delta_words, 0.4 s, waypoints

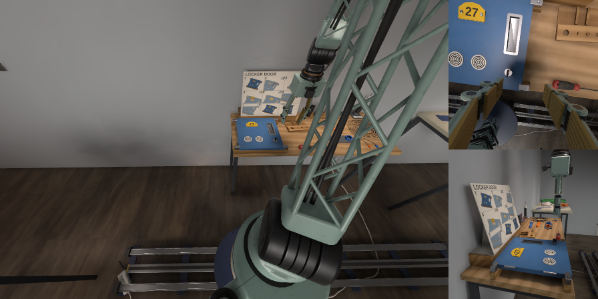R 383 546 670, 0 100 0, 100 0 2, 80. Base. Camera 774, 0 77 64, 100 0 0

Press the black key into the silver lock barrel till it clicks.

done
